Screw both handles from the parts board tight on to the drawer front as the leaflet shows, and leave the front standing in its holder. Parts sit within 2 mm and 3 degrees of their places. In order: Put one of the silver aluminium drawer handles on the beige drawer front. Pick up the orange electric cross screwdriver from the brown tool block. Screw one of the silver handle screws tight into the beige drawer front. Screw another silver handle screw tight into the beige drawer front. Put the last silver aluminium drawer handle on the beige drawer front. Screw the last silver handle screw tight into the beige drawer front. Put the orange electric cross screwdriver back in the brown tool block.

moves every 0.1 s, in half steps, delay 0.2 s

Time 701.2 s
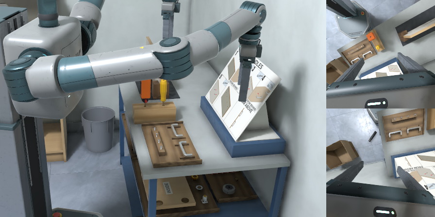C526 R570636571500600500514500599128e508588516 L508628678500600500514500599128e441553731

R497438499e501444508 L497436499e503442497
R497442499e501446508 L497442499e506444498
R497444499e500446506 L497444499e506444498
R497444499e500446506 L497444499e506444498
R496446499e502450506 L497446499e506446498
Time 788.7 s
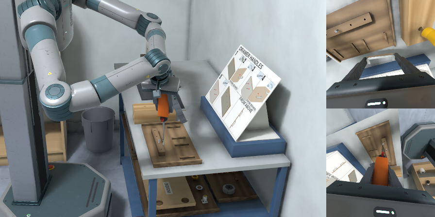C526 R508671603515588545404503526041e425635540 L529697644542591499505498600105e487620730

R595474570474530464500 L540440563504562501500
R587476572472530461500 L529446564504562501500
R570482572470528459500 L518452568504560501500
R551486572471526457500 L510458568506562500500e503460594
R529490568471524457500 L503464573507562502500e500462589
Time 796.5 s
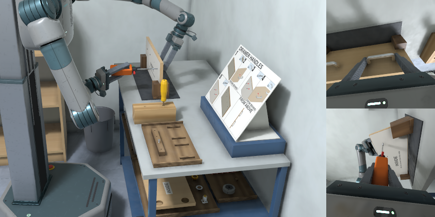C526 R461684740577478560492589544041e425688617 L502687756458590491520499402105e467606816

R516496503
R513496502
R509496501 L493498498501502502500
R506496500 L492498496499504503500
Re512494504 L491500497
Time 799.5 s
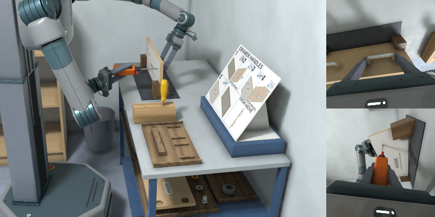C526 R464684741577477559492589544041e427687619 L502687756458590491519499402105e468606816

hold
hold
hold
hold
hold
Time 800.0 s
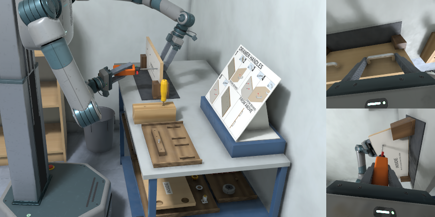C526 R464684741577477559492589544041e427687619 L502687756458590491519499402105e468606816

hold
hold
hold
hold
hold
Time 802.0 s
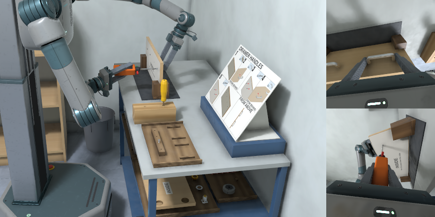C526 R464684741577477559492589544041e428687619 L502687757458590491519499402105e468606816

L484500495
R513494502
hold
hold
hold
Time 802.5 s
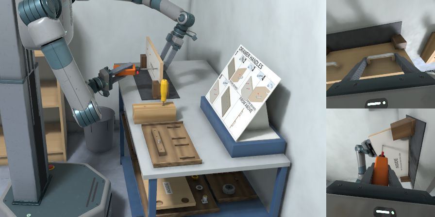C526 R464684741577477559493589544041e428687619 L502687757458590491519499402105e468606816

R513494502
L484500495499508504500
R515494501
hold
hold
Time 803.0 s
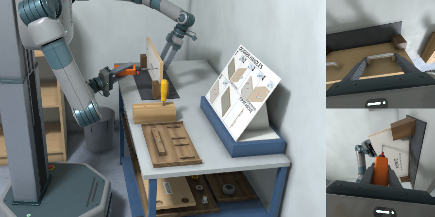C526 R465684741578477559493589544041e428687619 L502687757458590491519499402105e468606816

hold
hold
R515494501
hold
hold
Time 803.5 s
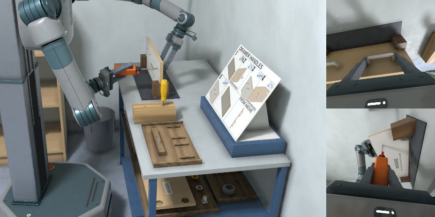C526 R465684741577477559493589544041e428687619 L502687757458590492519500402105e468606816

hold
hold
R515494501
hold
R515494501 L481502494498508507500
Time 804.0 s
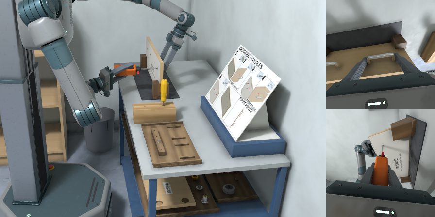C526 R465684741577477559493589544041e428687619 L502687757458590491519499402105e468606816

R518492503
R520492502 L479502492499510509500
R522492503 L477502493
L474504492499510509500
R522492503
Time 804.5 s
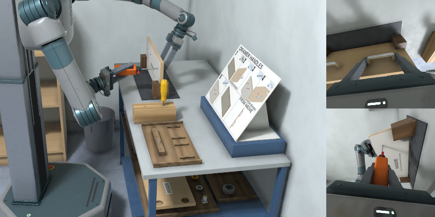C526 R465684741577478559493590543041e428687619 L502687757458590492517499402105e468606816

hold
hold
hold
hold
hold
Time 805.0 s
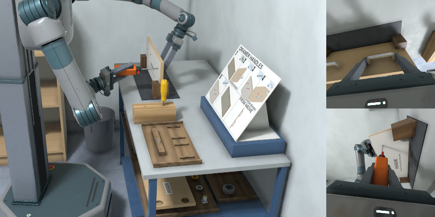C526 R465684741577478559493590542041e428687619 L502687757457590492517500401105e468606815

hold
hold
R521492501 L477504493
R519492500 L479502492498506507500
R513492500 L481502494497504505500
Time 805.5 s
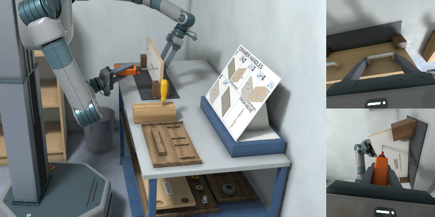C526 R465684741577478559493590542041e428687619 L502687757457590492517500401105e468606815

R506494500 L484502495499500504500
R497494497 L488500496499498503500
R485494494 L491500497499496503500
R475492481503504501500 L495500497498494501500
R467490464501510504500e471512488
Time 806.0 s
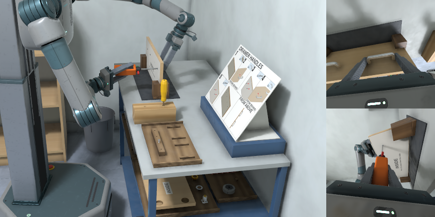C526 R465684741577477559492590544041e428687618 L502687756457590492517500401105e468606816

R468486435501522510500e453516478
R477482411503532516500e440518471 L497500497500494500500
R491476383502542520500e427518465
R499474363503548522500e423518464
R508476352502552527500e424516466
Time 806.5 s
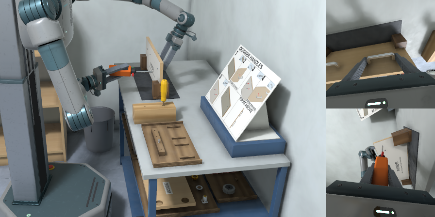C526 R460681727588484546492588546041e417690613 L502687756457590492517500401105e468606816

R515480348503554528500e430512472
R524486349502554531500e443508479
R533494350502552531500e456504483
R546502357499548534500e475502483
R558508363497544535500e473502488
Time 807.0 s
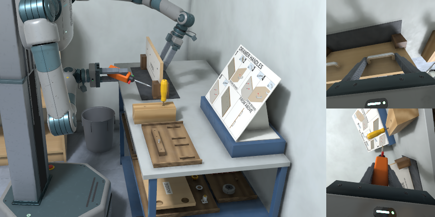C526 R464678696599505510491586550041e403692606 L502687756457590492517499401105e468606816

R572512373497538537500e480502492
R581516383497532537500e482502497
R591516392497526535500e502500499
R595514399499520534500
R599508404500514534500
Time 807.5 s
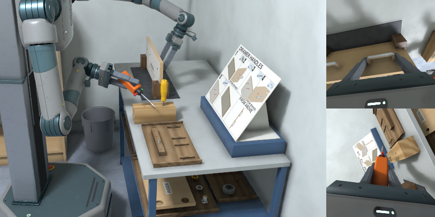C526 R480681670594531483481584551041e400693604 L502687756457590492517499401105e468606816

R600500406504512532500
R598494407508508531500 L497500499
R592486409514506529500e581466457
R583478407519504527500
R573472407524502528500
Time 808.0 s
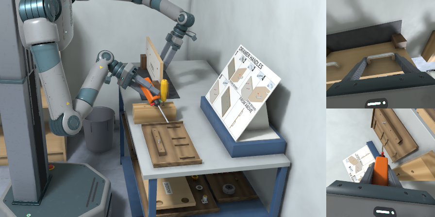C526 R502683650581554478466575556041e413688599 L502687756457590492517499401105e468606816

R559468409526500527500
R545466414530498526500e549452431 L496500499
R526466420532496525500e537452427
R511466425534496527500e524456431
R494468430537494528500e512462439
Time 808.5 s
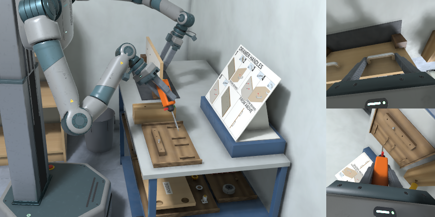C526 R515677631568573491452554569041e425679585 L502687756457590492517499401105e467606816

R481470437537492530500e502456428
R466472442540490531500e492442406
R457476447538488532500e482428388
R453484454535488531500e473428391
R456494462530490526500e468434408
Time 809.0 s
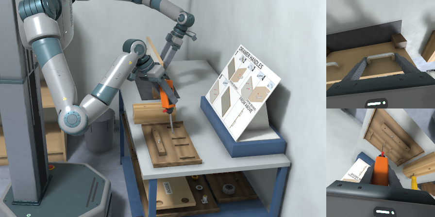C526 R511672617550585517439521576041e424668568 L502687756457590492517499401105e467606816

R465504476521492518500e467452433
R476510485513494513500e475468456 L496500501
R485510492e486482477
R493506498
R496504499
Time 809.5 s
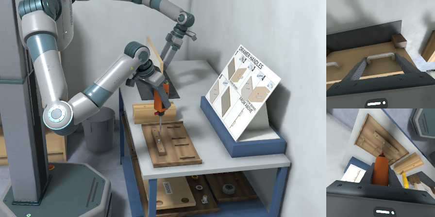C526 R505673612536587532433501574041e418658553 L502687756457590492517499401105e467606816

hold
R498500501
hold
hold
hold
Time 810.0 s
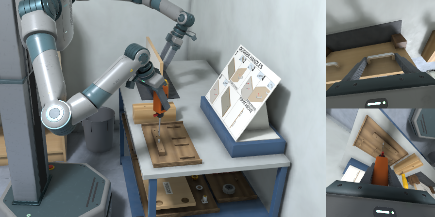C526 R505674612536588532433500574041e417658553 L502687756457590492517499401105e467606816

hold
hold
hold
R497496503
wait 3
R496500501
R496506501
R497514503502500499500
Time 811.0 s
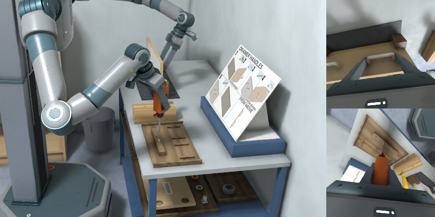C526 R505674612536588532433501574041e418659553 L502687756457590492517499401105e467606816

R497518503
R499520503
R499518503
R498514501
R498510501
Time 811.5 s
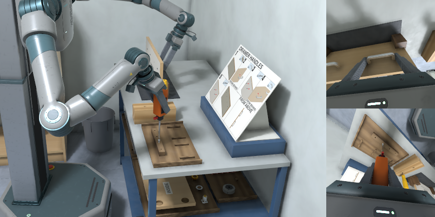C526 R505678612536587533433500574041e415660554 L502687756457590492517499401105e467606816

hold
hold
hold
hold
hold
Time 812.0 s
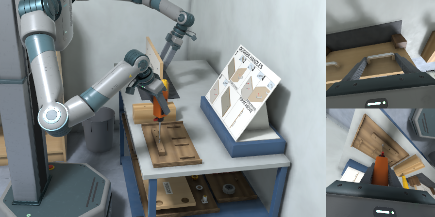C526 R505679612537587533433500574041e415661554 L502687757458590492518499402105e467606816

R496504501
R496498501
R496490501
R496476501
R498462501
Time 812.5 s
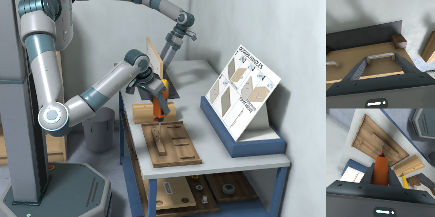C526 R505679612536587533433500574041e415660554 L502687757457590491519499402105e467606816

R497460499
R496468501
hold
hold
hold
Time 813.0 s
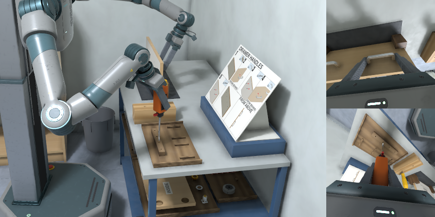C526 R505673612536587533433500574041e418658553 L502687757457590491519499402105e467606817

hold
R503490503497502499500
R509486508494502496500 L498500501497498499500
R521480520487504487500
R532478534479506480500 L498502501496500499500
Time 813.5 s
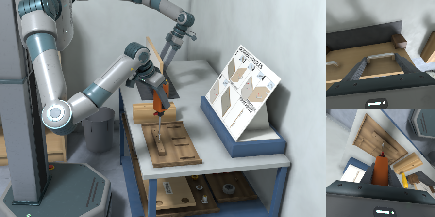C526 R505672613537587532433501575041e419658553 L502687757457590491520499402105e467606817

R544480551468506473500
R547486560460506467500 L497502499493500498500
R544496570455502464500 L497502499495500497500
R533508574453498465500 L497500499497500499500
R514520575451492468500
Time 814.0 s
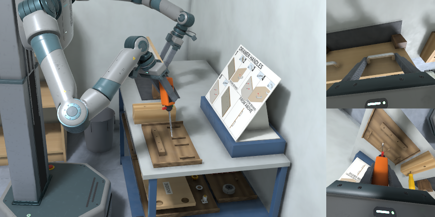C526 R514670623555583509439532573041e431661563 L502687757457590490520498402105e467606817

R498532577451488468500 L497500499500500500500
R478538579451484468500
R460542578454482469500
R441542578458482469500
R426538577462482468500
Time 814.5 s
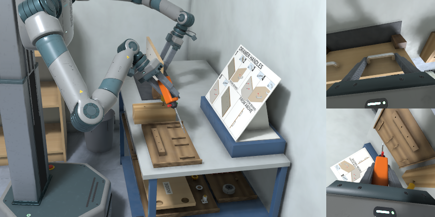C526 R514677639574566487447569549041e436668577 L502687757458590490520498402105e467606817

R411532575468484466500
R400522575476486466500e427560547
R390512576484488465500e388574556
R384502576489488466500e369572556
R383492579495488466500e382558551
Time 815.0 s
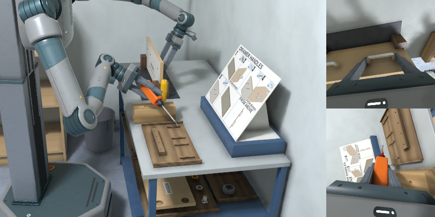C526 R496684656589543484462589527041e422681587 L502687757457590490520498402105e467607817

R385486580500488466500e407540545
R390482589504486467500e428532545
R397478597505484469500e442526548
R405478607506482473500e457522554
R413478615508478474500e469520559 L497500497
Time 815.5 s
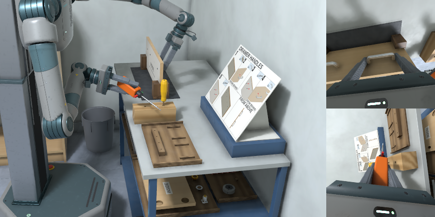C526 R472682674598520492482596523041e402691597 L502687757457590490520498402105e467607817

R425482626508474479500e484516560
R436488633506470479500e497514562
R447492640505468482500e512510561
R456498643505464484500e522508562
R466502646504462486500e533504561
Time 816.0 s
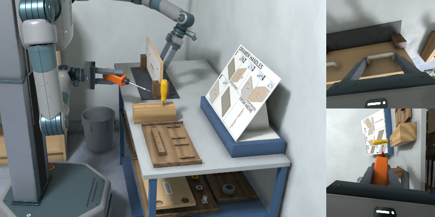C526 R456679701599503511494597525041e397694611 L502687756457590490519498402105e467607817

R473506648503460489500e543500560
R478508650501458489500e552496561
R482512651501456489500e558492561
R487514652499456490500e562488562
R491516646499458492500e564484561
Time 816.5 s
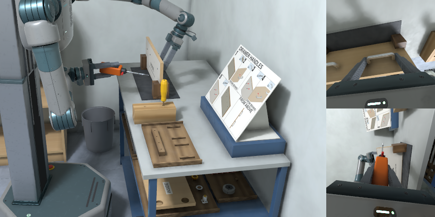C526 R449681733592493539496596526041e405695625 L502687756457590490519498402105e467607817

R497514632500462494500e563482557
R505512610500468494500e560482550
R513508578501476496500
R518506549499484498500
R518500523
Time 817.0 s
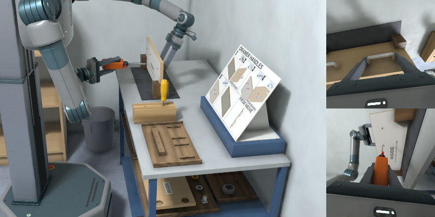C526 R448684760578488561495597525041e416691637 L502687756457590490519498402105e467607817

R515498508
hold
R504498499
hold
L497500497
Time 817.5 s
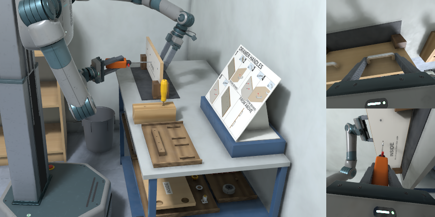C526 R451685763576488564494597525041e420690638 L502687756458590490519498402105e467607817

hold
hold
hold
hold
R501496496
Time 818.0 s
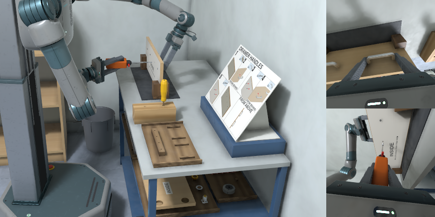C526 R451685764576488564494597525041e420690638 L502687756457590490519498402105e467607816

hold
hold
R499498496
hold
hold
